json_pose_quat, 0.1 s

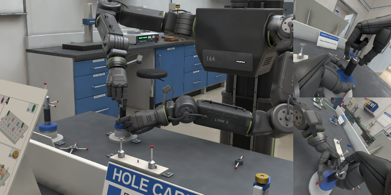R 502 -159 111, 0 0 -100, 71 70 0, 13, tips 7 21 105, 18 56 105, 6 38 60, -8 34 54, -18 34 48. L 499 -152 55, -11 -91 -41, -99 13 -2, 23, tips 18 -16 105, 17 -64 105, 5 -38 53, -8 -36 48, -18 -35 43. Base. Camera 1348 604 416, -76 -60 -24, -62 78 1
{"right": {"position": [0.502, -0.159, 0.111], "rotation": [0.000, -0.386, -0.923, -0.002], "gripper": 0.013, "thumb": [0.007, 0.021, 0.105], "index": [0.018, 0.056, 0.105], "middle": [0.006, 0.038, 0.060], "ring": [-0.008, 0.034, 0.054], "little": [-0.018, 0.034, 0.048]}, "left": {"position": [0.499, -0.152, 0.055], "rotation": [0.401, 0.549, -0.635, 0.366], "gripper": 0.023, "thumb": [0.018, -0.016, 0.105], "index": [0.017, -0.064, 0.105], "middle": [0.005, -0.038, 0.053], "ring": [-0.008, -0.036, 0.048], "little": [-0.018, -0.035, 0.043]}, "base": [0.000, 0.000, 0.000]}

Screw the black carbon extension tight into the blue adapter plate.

{"right": {"position": [0.504, -0.160, 0.110], "rotation": [0.001, -0.386, -0.923, -0.002], "gripper": 0.003, "thumb": [-0.001, 0.029, 0.105], "index": [0.025, 0.049, 0.105]}, "left": {"position": [0.498, -0.154, 0.044], "rotation": [0.403, 0.556, -0.635, 0.354], "gripper": 0.007, "thumb": [0.013, -0.023, 0.103], "index": [0.013, -0.057, 0.104], "middle": [0.005, -0.038, 0.054]}}
